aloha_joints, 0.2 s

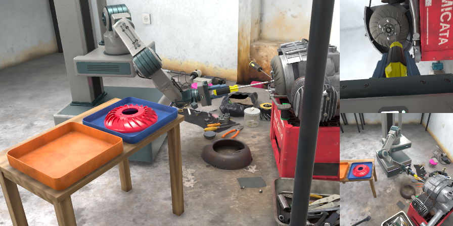R joints 54 105 34 111 -63 -86 49, 564 -9 335, 97 12 19, 18 11 -98, 31. Torso joints 124. Base. Camera 746 -1589 952, -25 87 -42, 97 25 -6
[0.938, 1.836, 0.587, 1.930, -1.092, -1.509, 0.847, 0.28, 0.124, 0.000, 0.000, 0.000]

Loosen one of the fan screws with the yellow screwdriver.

[0.855, 1.781, 0.536, 1.932, -1.021, -1.590, 0.381, 0.19, 0.124, 0.000, 0.000, 0.000]
